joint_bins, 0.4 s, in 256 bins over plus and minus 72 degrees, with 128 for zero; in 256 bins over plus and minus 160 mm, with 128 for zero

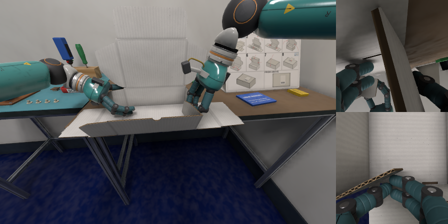R joints 65 51 -57 100 -103 74 -125, 477 -116 846, 7 28 -96, 100 3 8, 0, tips 0 -8 143, 12 4 146, -12 4 147. L joints 55 32 -29 54 -74 73 -13, 566 87 834, 1 -87 -50, 95 -14 27, 52, tips 0 35 145, 12 -34 146, -12 -34 147. Torso joints 473. Base. Head -6 35. Camera 194 -9 1042, 82 -8 -57, -10 -99 0

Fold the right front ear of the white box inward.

137 118 122 118 133 136 85 0 128 139 121 128 118 123 128 118 122 128 128 128 128 128 128 128 102 128 128 128 128 128 128 128 128 128 128 128 128 128 128 128
